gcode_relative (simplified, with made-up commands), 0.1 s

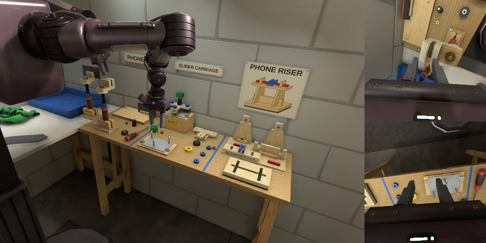R 397 -299 215, 1 -1 -100, 3 100 -1, 43. L 564 159 347, 34 6 -94, -92 -18 -34, 28. Base. Camera -317 -773 649, 81 39 -44, 46 -89 5

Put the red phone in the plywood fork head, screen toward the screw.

T1 G91 G1 X1.1 Y-0.7 Z-0.7
T2 G91 G1 X1.2 Y-0.9 Z-0.5
M100 (base) 16.7 -4.1 -0.9
